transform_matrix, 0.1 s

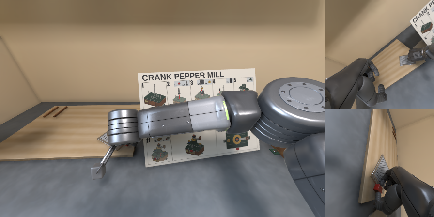R 543 132 18, 43 -25 -87, 50 87 0, 8, tips 17 28 107, 18 60 108, 6 43 74, -10 40 66, -22 39 60. L 397 317 303, 0 1 -100, -100 0 0, 14, tips 17 -27 106, 17 -68 108, 6 -44 74, -10 -40 66, -21 -39 59. Base. Head 0 17. Camera 217 2 365, 85 0 -52, 0 -100 0
right matrix: -0.750 0.499 0.433 0.543 0.430 0.866 -0.253 0.132 -0.502 -0.004 -0.865 0.018; gripper: 0.008; thumb: 0.017 0.028 0.107; index: 0.018 0.060 0.108; middle: 0.006 0.043 0.074; ring: -0.010 0.040 0.066; little: -0.022 0.039 0.060
left matrix: 0.002 -1.000 0.003 0.397 -1.000 -0.002 0.007 0.317 -0.007 -0.003 -1.000 0.303; gripper: 0.014; thumb: 0.017 -0.027 0.106; index: 0.017 -0.068 0.108; middle: 0.006 -0.044 0.074; ring: -0.010 -0.040 0.066; little: -0.021 -0.039 0.059
base: 0.000 0.000 0.000
head: -0.001 0.297

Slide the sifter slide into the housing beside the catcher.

right gripper: 0.000; thumb: 0.018 0.037 0.103; index: 0.019 0.054 0.103; middle: 0.006 0.043 0.072; ring: -0.010 0.040 0.063; little: -0.021 0.039 0.057
left matrix: 0.002 -1.000 0.003 0.397 -1.000 -0.002 0.007 0.317 -0.007 -0.004 -1.000 0.303; gripper: 0.015
head: 0.000 0.299
